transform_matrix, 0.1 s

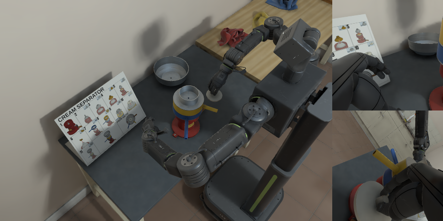R 349 33 1000, 14 16 -98, -19 97 13, 8, tips 13 29 104, 18 51 106, 3 48 106, -10 43 102, -23 45 92. L 443 360 941, 4 -60 -80, -97 17 -17, 64, tips 13 -1 104, 19 -78 105, 5 -78 105, -8 -34 56, -18 -32 50. Base. Camera -141 894 2117, 42 -43 -80, -72 -70 0
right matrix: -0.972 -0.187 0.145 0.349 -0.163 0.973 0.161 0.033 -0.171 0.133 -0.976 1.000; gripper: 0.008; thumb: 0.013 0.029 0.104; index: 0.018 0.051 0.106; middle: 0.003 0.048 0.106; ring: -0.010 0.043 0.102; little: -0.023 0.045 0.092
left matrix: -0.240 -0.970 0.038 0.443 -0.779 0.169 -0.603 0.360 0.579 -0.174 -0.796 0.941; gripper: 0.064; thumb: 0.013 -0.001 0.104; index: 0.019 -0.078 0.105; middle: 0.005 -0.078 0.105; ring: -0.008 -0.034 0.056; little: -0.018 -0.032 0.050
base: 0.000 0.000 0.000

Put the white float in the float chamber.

right matrix: -0.972 -0.188 0.143 0.355 -0.164 0.973 0.164 0.057 -0.170 0.136 -0.976 1.070; gripper: 0.000; thumb: 0.014 0.044 0.099; index: 0.017 0.040 0.102; middle: 0.003 0.043 0.104
left matrix: -0.239 -0.970 0.038 0.443 -0.780 0.169 -0.603 0.360 0.579 -0.174 -0.797 0.941; thumb: 0.012 -0.001 0.104; index: 0.020 -0.078 0.105; ring: -0.008 -0.034 0.055
